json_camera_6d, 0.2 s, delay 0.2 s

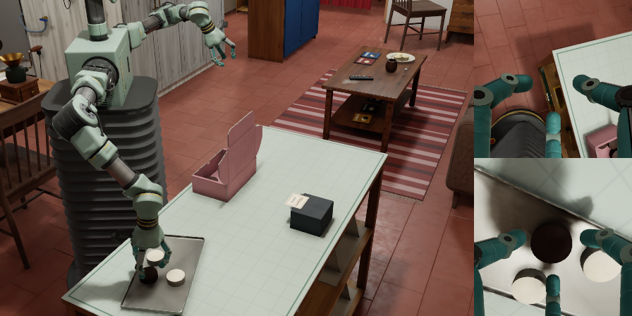R -264 317 1538, -9 88 48, 23 -45 86, 66, tips 0 -41 146, 36 21 147, -35 20 147. L -47 -432 2263, 46 69 57, 88 -25 -41, 50, tips 0 33 147, 29 -17 147, -29 -16 147. Base. Camera 1097, -1 -86 -50
{"right": {"position": [-0.264, 0.317, 1.538], "rotation": [-0.968, -0.186, 0.167, 0.235, -0.446, 0.863], "gripper": 0.066, "thumb": [0.000, -0.041, 0.146], "index": [0.036, 0.021, 0.147], "middle": [-0.035, 0.020, 0.147]}, "left": {"position": [-0.047, -0.432, 2.263], "rotation": [0.140, -0.685, 0.715, 0.879, -0.247, -0.409], "gripper": 0.050, "thumb": [0.000, 0.033, 0.147], "index": [0.029, -0.017, 0.147], "middle": [-0.029, -0.016, 0.147]}, "base": [0.000, 0.000, 0.000]}

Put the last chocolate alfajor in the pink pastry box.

{"right": {"position": [-0.263, 0.338, 1.550], "rotation": [-0.968, -0.186, 0.169, 0.236, -0.445, 0.864], "gripper": 0.068, "thumb": [0.000, -0.042, 0.146], "index": [0.037, 0.021, 0.147], "middle": [-0.036, 0.021, 0.147]}, "left": {"position": [-0.047, -0.431, 2.262], "rotation": [0.140, -0.685, 0.715, 0.879, -0.247, -0.408], "gripper": 0.050, "thumb": [0.000, 0.033, 0.147], "index": [0.029, -0.017, 0.147], "middle": [-0.029, -0.016, 0.147]}, "base": [0.000, 0.000, 0.000]}
